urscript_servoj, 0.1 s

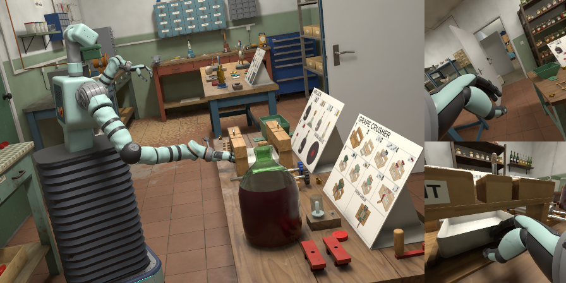R joints 11 43 -13 83 -12 -49 147, 551 -490 780, 77 6 -63, 25 -94 21, 26, tips 13 20 105, 20 58 105, 5 58 106. L joints 25 59 20 119 98 -88 53, 489 324 1121, 31 -40 -86, -92 8 -37, 19, tips 13 -23 105, 20 -55 105, 5 -55 105. Torso joints 244. Base. Camera -321 -2102 1409, 41 87 -27, 87 -46 -15
servoj([0.1961, 0.7420, -0.2295, 1.4552, -0.2145, -0.8600, 2.5682]) # right
rq_move(174) # right
set_thumb([0.013, 0.020, 0.105]) # right
set_index([0.020, 0.058, 0.105]) # right
set_middle([0.005, 0.058, 0.106]) # right
servoj([0.4393, 1.0374, 0.3493, 2.0855, 1.7111, -1.5319, 0.9334]) # left
rq_move(195) # left
set_thumb([0.013, -0.023, 0.105]) # left
set_index([0.020, -0.055, 0.105]) # left
set_middle([0.005, -0.055, 0.105]) # left
set_torso([0.244])
set_base([0.000, 0.000, 0.0000])

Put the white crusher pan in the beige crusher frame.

servoj([0.1744, 0.7414, -0.2212, 1.4891, -0.2085, -0.8768, 2.5655]) # right
rq_move(173) # right
set_thumb([0.013, 0.020, 0.104]) # right
set_index([0.020, 0.060, 0.106]) # right
rq_move(194) # left
set_index([0.020, -0.055, 0.106]) # left
